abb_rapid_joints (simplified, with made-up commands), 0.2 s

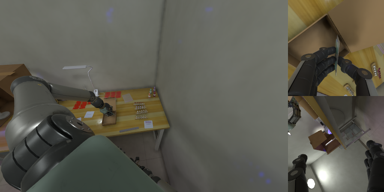R joints 21 -2 -105 57 3 26 -125, 164 319 772, -16 97 -16, -51 -22 -84, 126, tips 0 -75 145, 23 74 147, 0 74 147, -23 74 147. L joints 20 90 -69 87 -22 0 -84, 378 642 827, 33 3 -94, 94 13 33, 0, tips 0 9 144, 23 -8 147, 0 -7 146, -23 -8 147. Torso joints 842. Camera 119 53 1573, 58 43 -69, 60 -80 0
T_ROB_R: MoveAbsJ [21.0,-1.8,-104.8,57.4,3.4,25.6,-124.9], v10, fine, tool0;
T_ROB_R: g_MoveTo 126.1;
T_ROB_R: Set_thumb [0.0,-75.3,145.1];
T_ROB_R: Set_index [23.0,73.7,146.7];
T_ROB_R: Set_middle [0.0,73.7,146.7];
T_ROB_R: Set_ring [-23.0,73.7,146.7];
T_ROB_L: MoveAbsJ [20.3,90.0,-69.1,87.2,-22.0,0.4,-83.9], v10, fine, tool0;
T_ROB_L: g_MoveTo 0.0;
T_ROB_L: Set_thumb [0.0,9.3,144.4];
T_ROB_L: Set_index [23.0,-8.2,146.9];
T_ROB_L: Set_middle [0.0,-7.1,146.1];
T_ROB_L: Set_ring [-23.0,-7.7,146.7];
Set_torso [841.6];

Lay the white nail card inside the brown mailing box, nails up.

T_ROB_R: Set_index [23.0,73.6,146.8];
T_ROB_R: Set_middle [0.0,73.6,146.8];
T_ROB_R: Set_ring [-23.0,73.6,146.8];
T_ROB_L: MoveAbsJ [19.8,93.0,-69.5,90.3,-21.2,0.6,-82.7], v100, fine, tool0;
T_ROB_L: Set_thumb [0.0,3.2,141.6];
T_ROB_L: Set_index [23.0,-4.4,145.6];
T_ROB_L: Set_middle [0.0,-6.0,145.9];
T_ROB_L: Set_ring [-23.0,-4.4,144.9];
